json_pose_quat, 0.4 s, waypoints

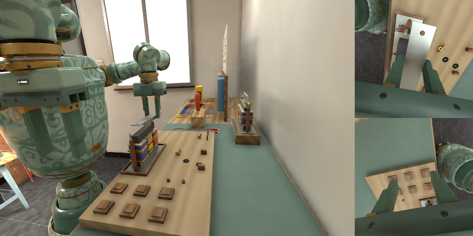R 420 -366 236, 0 0 -100, -100 -1 0, 57. L 424 11 182, 1 -6 -100, 100 0 1, 32. Base. Camera 665 -562 348, -24 93 -29, 97 23 -7
{"right": {"position": [0.420, -0.366, 0.236], "rotation": [0.002, -0.709, 0.705, 0.001], "gripper": 0.057}, "left": {"position": [0.424, 0.011, 0.182], "rotation": [0.025, 0.705, 0.708, -0.017], "gripper": 0.032}, "base": [0.000, 0.000, 0.000]}

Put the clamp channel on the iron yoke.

{"right": {"position": [0.421, -0.366, 0.236], "rotation": [0.001, -0.709, 0.706, -0.001]}, "left": {"position": [0.414, 0.007, 0.180], "rotation": [0.023, 0.705, 0.708, -0.017], "gripper": 0.023}}
